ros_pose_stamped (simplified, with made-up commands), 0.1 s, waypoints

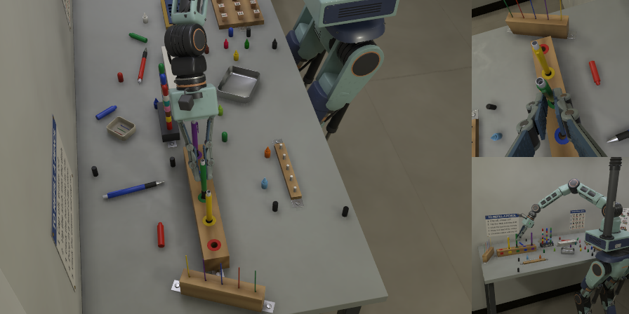R 485 530 908, 3 56 -83, 100 -4 1, 12. Base. Camera 615 1357 1921, -16 -63 -76, -97 24 0
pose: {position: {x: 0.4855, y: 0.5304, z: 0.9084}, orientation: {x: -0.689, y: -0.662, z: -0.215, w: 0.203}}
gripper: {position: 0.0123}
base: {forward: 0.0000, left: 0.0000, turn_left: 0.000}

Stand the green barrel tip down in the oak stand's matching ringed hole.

pose: {position: {x: 0.4843, y: 0.5297, z: 0.8944}, orientation: {x: -0.687, y: -0.662, z: -0.215, w: 0.207}}
gripper: {position: 0.0003}
base: {forward: 0.0000, left: 0.0004, turn_left: 0.001}
